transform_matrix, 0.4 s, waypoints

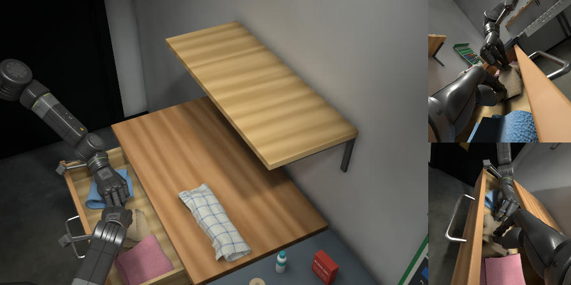R 446 -101 729, 7 19 -98, 33 92 20, 0, tips 15 38 126, 22 50 126, 9 53 127, -11 43 56, -22 42 51. L 476 -14 697, 6 -57 -82, -9 81 -58, 0, tips 15 -44 123, 25 -48 125, 7 -49 125, -10 -43 56, -22 -41 51. Base. Camera 348 -911 1771, 32 66 -68, 89 -45 -1
right matrix: -0.943 0.327 0.069 0.446 0.334 0.923 0.191 -0.101 -0.001 0.203 -0.979 0.729; gripper: 0.000; thumb: 0.015 0.038 0.126; index: 0.022 0.050 0.126; middle: 0.009 0.053 0.127; ring: -0.011 0.043 0.056; little: -0.022 0.042 0.051
left matrix: -0.994 -0.088 0.062 0.476 -0.107 0.811 -0.575 -0.014 0.000 -0.578 -0.816 0.697; gripper: 0.000; thumb: 0.015 -0.044 0.123; index: 0.025 -0.048 0.125; middle: 0.007 -0.049 0.125; ring: -0.010 -0.043 0.056; little: -0.022 -0.041 0.051
base: 0.000 0.000 0.000

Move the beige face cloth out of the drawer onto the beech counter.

right matrix: -0.943 0.318 0.100 0.446 0.334 0.897 0.290 -0.106 0.002 0.307 -0.952 0.733; thumb: 0.017 0.065 0.115; index: 0.020 0.037 0.121; middle: 0.005 0.040 0.120; ring: -0.010 0.043 0.056; little: -0.021 0.041 0.052
left matrix: -0.994 -0.088 0.063 0.476 -0.108 0.813 -0.572 -0.013 -0.001 -0.576 -0.818 0.696; thumb: 0.017 -0.058 0.118; index: 0.021 -0.040 0.121; middle: 0.006 -0.041 0.121; ring: -0.011 -0.043 0.056; little: -0.021 -0.041 0.051
